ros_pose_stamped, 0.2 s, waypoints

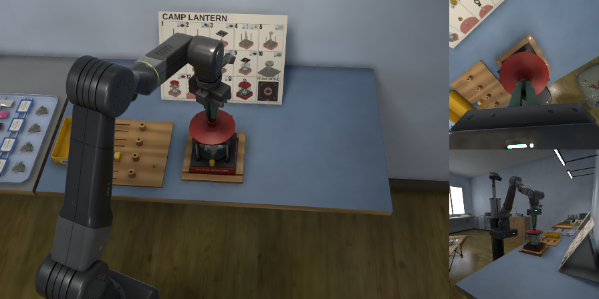R 647 -66 997, 0 0 -100, -19 -98 0, 8. Camera -193 -496 2067, 55 26 -80, 39 -92 -3
pose: {position: {x: 0.6470, y: -0.0656, z: 0.9974}, orientation: {x: 0.995, y: -0.098, z: 0.001, w: 0.000}}
gripper: {position: 0.0075}

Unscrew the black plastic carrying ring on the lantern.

pose: {position: {x: 0.6461, y: -0.0653, z: 0.9977}, orientation: {x: 0.995, y: -0.098, z: 0.001, w: 0.001}}
gripper: {position: 0.0475}
